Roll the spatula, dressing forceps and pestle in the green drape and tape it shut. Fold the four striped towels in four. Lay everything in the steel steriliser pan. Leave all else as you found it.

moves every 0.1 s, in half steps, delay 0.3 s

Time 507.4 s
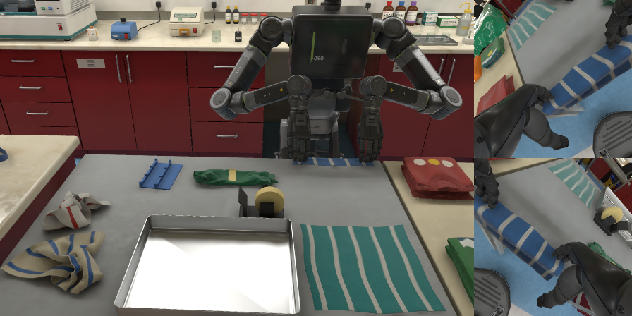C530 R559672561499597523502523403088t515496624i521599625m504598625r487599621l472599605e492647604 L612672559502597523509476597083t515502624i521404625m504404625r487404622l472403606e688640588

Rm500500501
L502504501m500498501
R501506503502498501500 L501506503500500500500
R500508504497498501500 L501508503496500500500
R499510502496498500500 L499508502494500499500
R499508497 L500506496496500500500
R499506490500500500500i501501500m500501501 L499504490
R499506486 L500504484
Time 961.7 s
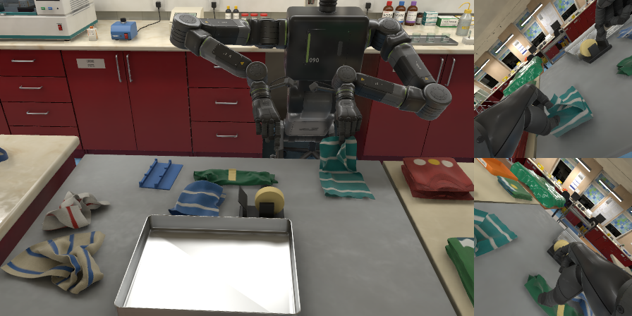C530 R530647525504598481521480404054t515499624i515594626m506544574r490540566l478539560e459578598 L587653538499595468505532594000t515461623i516446625m507455563r490458556l478458551e666630566

L502520536469500501500e492534521
L503524534469500501500e495546532
L503528534469500501500e499552541
L504530533471500502500e501552547
L503534532469500501500e503550550
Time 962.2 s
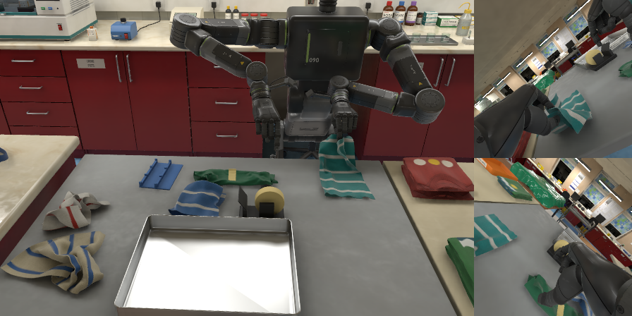C530 R530647525504598480521480404054t515499624i515594626m506544574r490540566l478539560e459578598 L587657547498582442503558582000t515461623i516446625m507455563r490458556l478458551e664638571

L504538530469500501500e505548551
L502542529468500503500e506546554
L503546527470500504500e505544556
L502546524474500501500e505538556
L503540518478500501500e503532550
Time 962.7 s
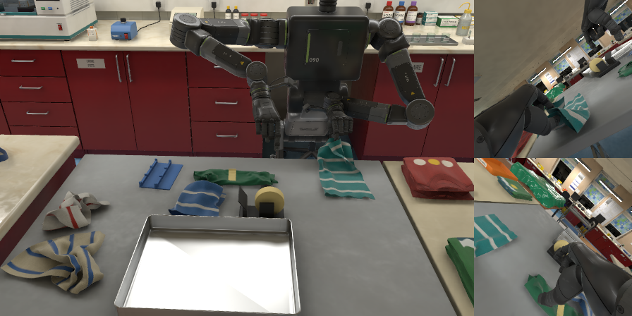C530 R530647525504598480521480404054t515499624i515594626m506544574r490540566l478539560e459578598 L587665554497565424503576565000t515461623i516446625m507455563r490458556l478458551e665651583

L502532513483500502500e504524541
L503524511487500502500e502518529
L501514505493502500500e500510516
hold
L503500499
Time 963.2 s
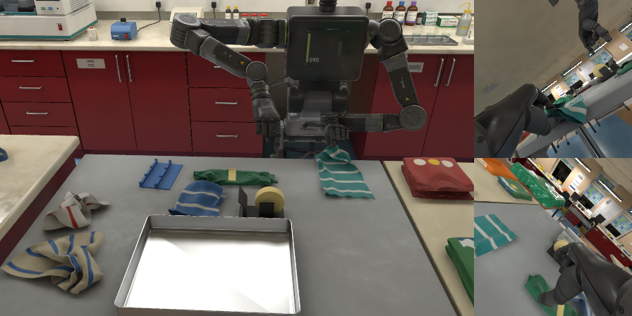C530 R530647526504598480521480404054t515499624i515594626m506544574r490540566l478539560e459578598 L588673558497549413502587549000t515461623i516446625m507455563r490458556l478458551e665657593

hold
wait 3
L502500497
L502500497500498500500
hold
hold
